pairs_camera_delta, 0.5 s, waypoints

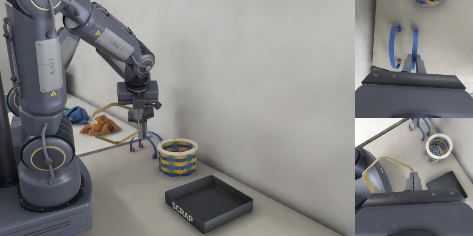R -119 -10 965, -9 63 77, 98 -7 17, 0. L -149 75 1360, 2 95 31, -59 26 -76, 11. Base. Camera 576, -1 -95 -31

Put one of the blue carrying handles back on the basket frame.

R: grip=-1 | L: position x=+34 y=-102 z=-58 rotation rx=-0.1 ry=+3.1 rz=+1.3 grip=-4 | base forward=+0 left=+0 turn_left=+0.0
